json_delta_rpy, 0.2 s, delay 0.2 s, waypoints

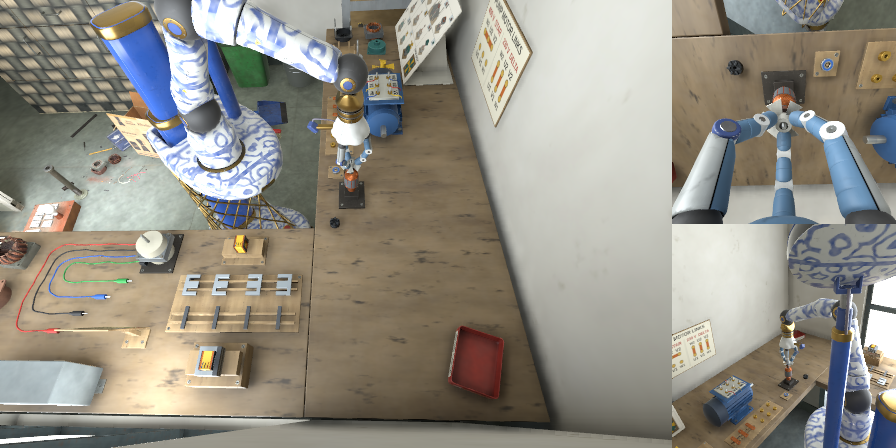R 470 176 163, 0 -1 -100, -16 99 0, 17, tips 0 -17 147, 13 8 149, -15 9 148. Base. Camera 860 -262 812, -38 35 -86, 74 67 -5

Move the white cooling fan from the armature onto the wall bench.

{"arm": {"position": {"x": 41.2, "y": -18.1, "z": 42.8}, "rotation": {"roll": 1.9, "pitch": -6.9, "yaw": -2.0}, "grip": 0.00, "thumb": {"thumb_x": 0.0, "thumb_y": 10.0, "thumb_z": -4.0}, "index": {"index_x": -13.3, "index_y": -7.6, "index_z": -8.2}, "middle": {"middle_x": 14.6, "middle_y": -8.3, "middle_z": -7.4}}, "base": {"forward": 0.0, "left": -0.1, "turn_left": 0.0}}
